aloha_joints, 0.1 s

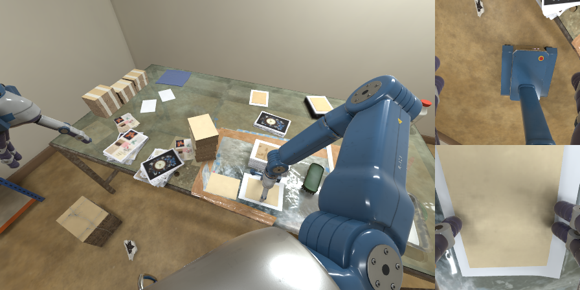R joints 123 56 120 -109 -28 103, 352 -382 22, -1 1 -100, 73 -68 -1, 92, tips 0 -55 146, 12 53 147, -12 53 146. L joints 160 0 89 0 -70 90, 546 225 447, 0 0 -100, 0 -100 0, 126, tips 0 75 145, 12 -74 147, -12 -74 147. Torso joints 771. Camera 148 -34 768, 57 -28 -78, -43 -90 1
[2.788, 0.000, 1.547, 0.000, -1.225, 1.571, 1.00, 0.000, 0.075, 0.145, 0.012, -0.074, 0.147, -0.012, -0.074, 0.147, 2.149, 0.980, 2.091, -1.909, -0.487, 1.801, 0.73, 0.000, -0.055, 0.146, 0.012, 0.053, 0.147, -0.012, 0.053, 0.146, 0.771]

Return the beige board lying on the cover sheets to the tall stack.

[2.787, 0.000, 1.545, 0.000, -1.225, 1.571, 1.00, 0.000, 0.075, 0.145, 0.012, -0.074, 0.147, -0.012, -0.074, 0.147, 2.130, 0.962, 2.088, -1.946, -0.469, 1.847, 0.73, 0.000, -0.056, 0.146, 0.012, 0.054, 0.146, -0.012, 0.054, 0.147, 0.771]
